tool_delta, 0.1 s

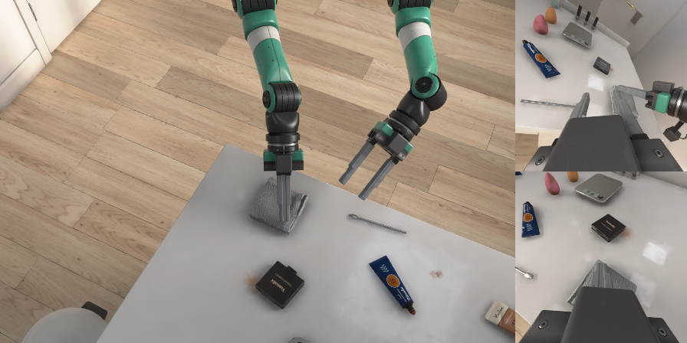R 28 1068 590, 1 70 -72, -100 0 -2, 0. L 172 1019 627, -63 44 -64, -75 -56 35, 44. Base. Camera 1872, -2 84 55, 100 3 0

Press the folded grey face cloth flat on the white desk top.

R490497511500500500500 L499500500500500500500 B500500500
